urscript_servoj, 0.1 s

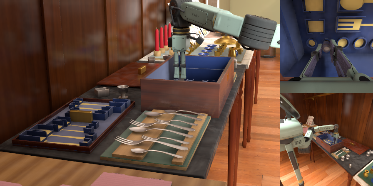R joints -63 100 80 102 78 98 136, 710 97 842, 0 0 -100, -7 100 0, 22. Torso joints 543. Base. Camera 279 1524 1197, 37 -88 -28, -92 -38 -2
servoj([-1.1045, 1.7534, 1.3932, 1.7720, 1.3541, 1.7063, 2.3765])
rq_move(208)
set_torso([0.543])
set_base([0.000, 0.000, 0.0000])

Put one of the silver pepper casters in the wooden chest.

servoj([-1.1041, 1.7432, 1.4052, 1.7762, 1.3663, 1.6959, 2.3756])
rq_move(220)
